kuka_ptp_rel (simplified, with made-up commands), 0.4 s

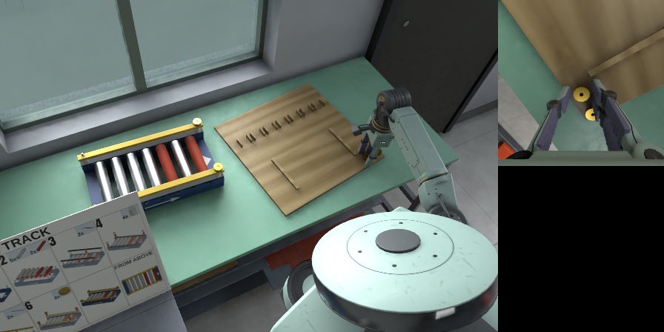R joints 112 104 -82 84 -77 99 -77, 436 -523 29, 0 0 -100, 78 -62 0, 36. Torso joints 605. Base. Camera 132 344 1083, 40 -42 -81, -67 -74 5

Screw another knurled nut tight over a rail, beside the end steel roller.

GRIP(14.2)
